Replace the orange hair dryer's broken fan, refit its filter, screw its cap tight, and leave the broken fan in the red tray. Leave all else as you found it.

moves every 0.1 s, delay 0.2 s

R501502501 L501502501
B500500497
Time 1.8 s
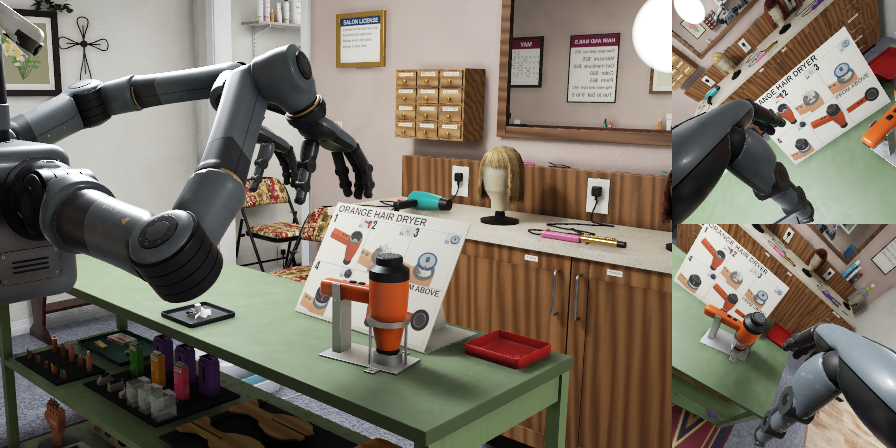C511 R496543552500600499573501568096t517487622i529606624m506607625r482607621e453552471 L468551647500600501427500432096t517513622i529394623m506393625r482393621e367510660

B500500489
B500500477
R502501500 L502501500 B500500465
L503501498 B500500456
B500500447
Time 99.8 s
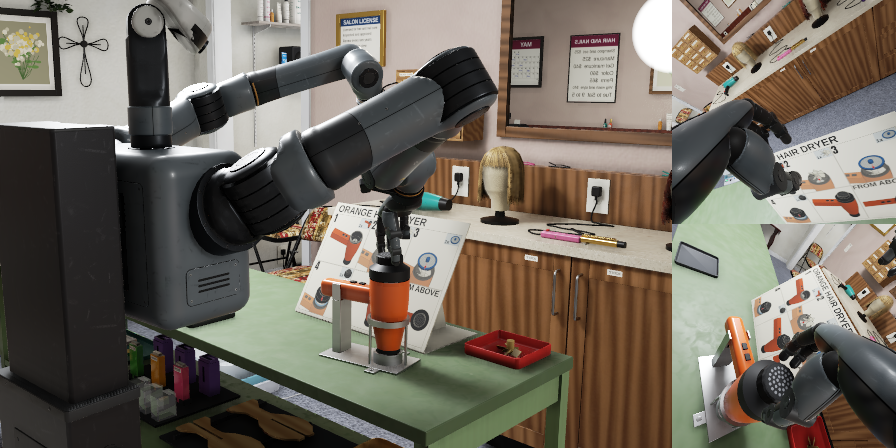C511 R528582609500600500476500597064t517506624i527587625m506587625r487540567e545505504 L531539663500600500450500413023t517481623i526426625m506456575r487460567e434512632

R502502501500458500500e514541506
R502502501499453500500
R501502501499449500500
R500502502499447500500
R500502502499446500500e490509542
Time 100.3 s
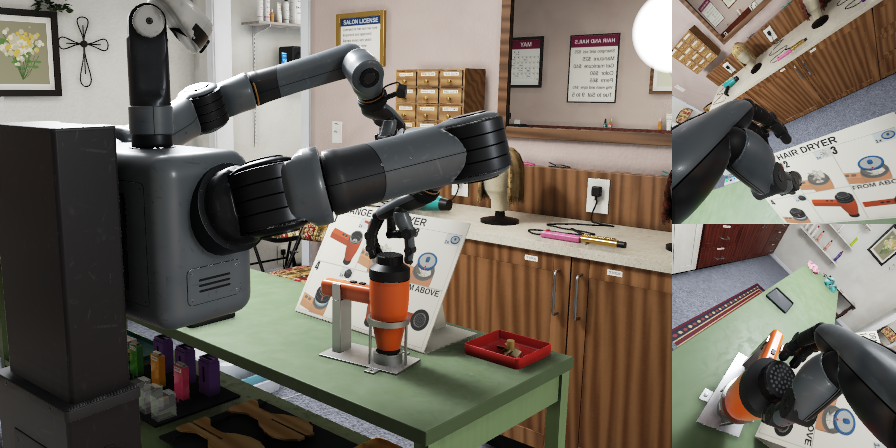C511 R528582608500600500414500550064t517506624i527587625m506587625r487540567e550525514 L532539663500600500450500413023t517481623i526426625m506456575r487460567e434512633

R501502501499448499500
R501502501499453499500
R501502501499465499500e488495525
R502502502499483499500
hold
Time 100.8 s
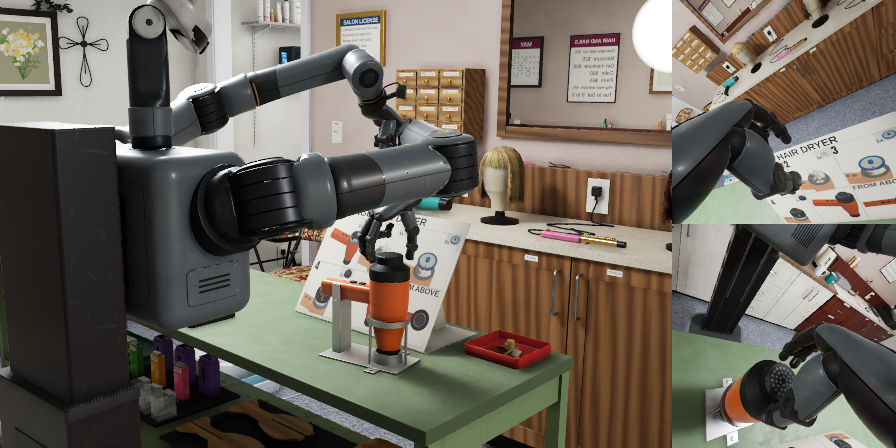C511 R528582608499600501406499466064t516506624i527587625m506587625r487540567e544530536 L532539663500600500450500413023t517481623i526426625m506456575r487460567e434512632

R502502501
hold
hold
R501502502t500501500i500498500m500498500
R502503501t500504500i500495500m500495500
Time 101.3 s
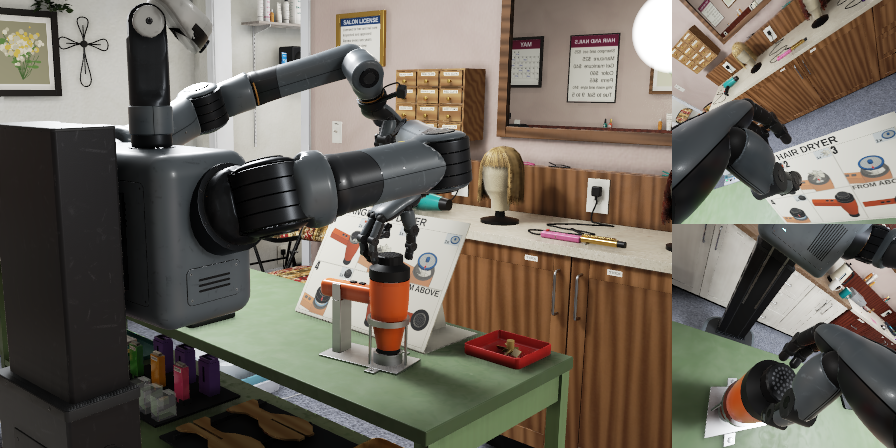C511 R528582608499600500407499462064t517506624i527587625m506587625r487540567e543529537 L532539663500600500450500413023t517481623i526426625m506456575r487460567e434512632

Rm500495500
Rt500504500i500495500m500495500
Rt500504500i500495500m500495500
Rt500504500i500495500m500495500
Rt500504500i500495500m500499500
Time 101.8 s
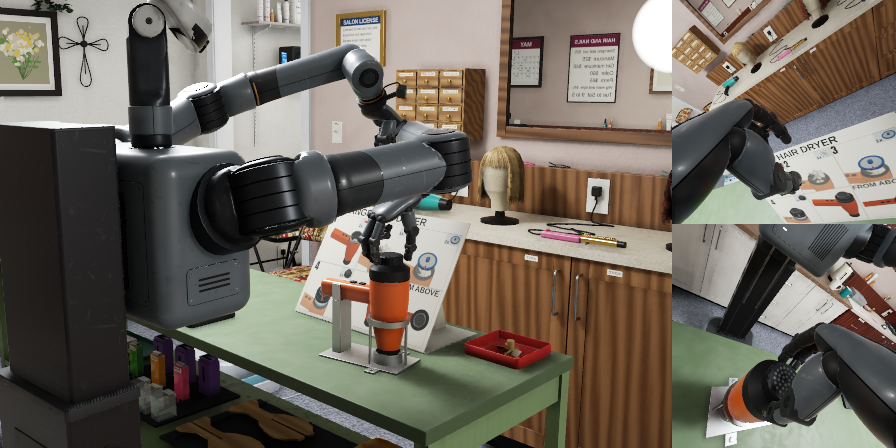C511 R529582608500600500407500462053t517511624i527580625m506581625r487540567e543530537 L532539663500600500450500413023t517481623i526426625m506456575r487460567e434512632

Rt500504500i500495500m500501500
Rt500505500i500498500m500497500
R502501502500502500500t501518498i499492499m500490498r500500498
R502501502500513500500t503530493i499485497m500484496r500500497
R502502502500527500500t503533491i499483496m500483495e512488471
R502501502500541500500t504534491i498481496m500481495r500500497
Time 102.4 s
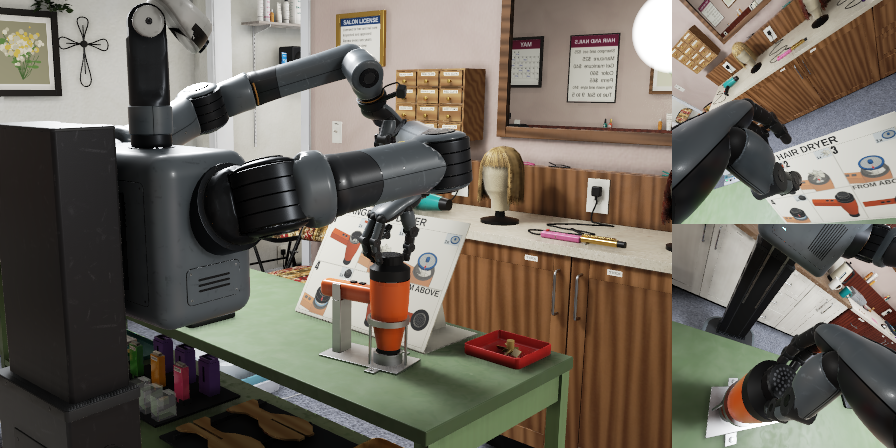C511 R529582608500600500406500466046t516515624i526577625m506579625r487540566e544529535 L532539663500600500450500413023t517481623i526426625m506456575r487460567e434512632

R502501502500550500500i498480496r500500497
R502501501500554500500e512479444
R503501501501555500500r500500497
R503501502501552500500
R503501502501549500500e494466462
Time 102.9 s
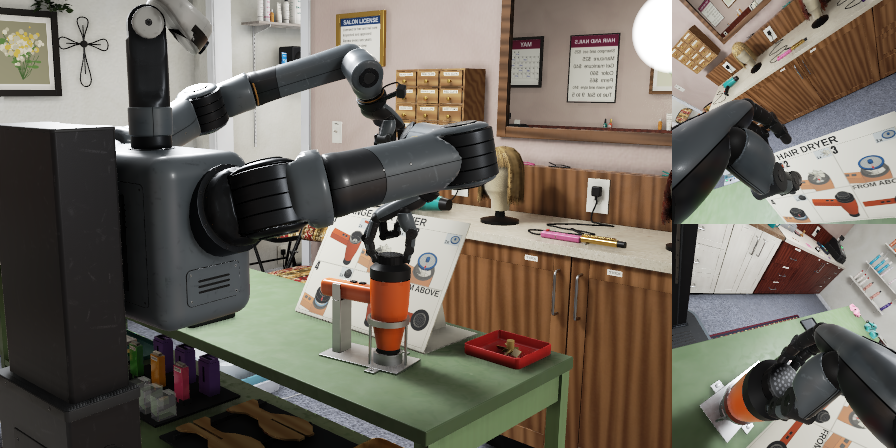C511 R528582608501600499418501557045t516516624i526576625m506578625r487540561e550522513 L532539663500600500450500413023t517481623i526426625m506456575r487460567e434512632

R503501502501543500500r500501498e488458473
R504501501501537500500e484457482
R504501501501533500500e484464488
R504501501500532500500r500501498
R503501501500533500500
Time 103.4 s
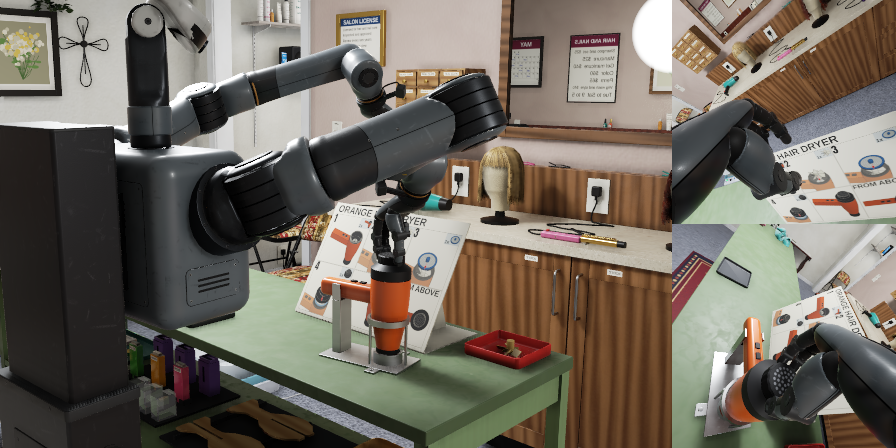C511 R528583608500600499475501597045t517516624i526577625m506578625r487541558e545505504 L531539663500600500450500413023t517481623i526426625m506456575r487460567e434512632

R503501501500534500500
R503501501501536500500
R503502501501543499500e496494510
R503502502500551500500
R502502502500555500500e487486535
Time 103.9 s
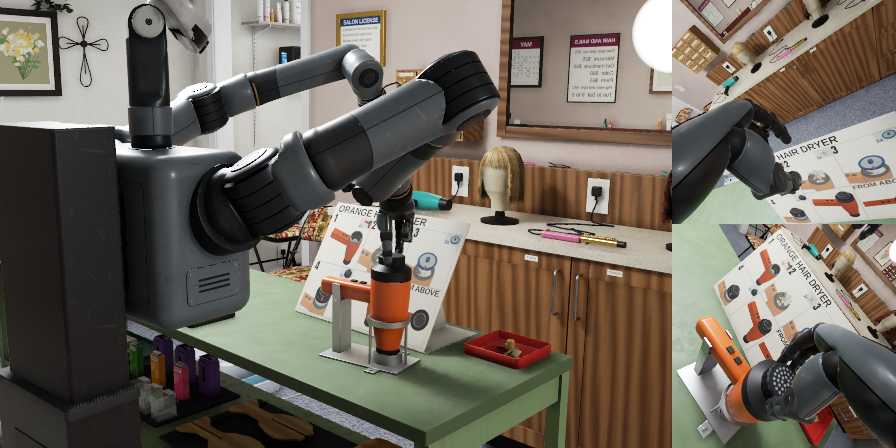C511 R528583608499600500547501588045t517516624i526576625m506578625r487542556e543502508 L532539663500600500450500413023t517481623i526426625m506456575r487460567e434512632

R502502502500555500500
R501502502500555500500e479488542
R501502501500553500500
R500502501500547500500
R500502501499540500500e482498526
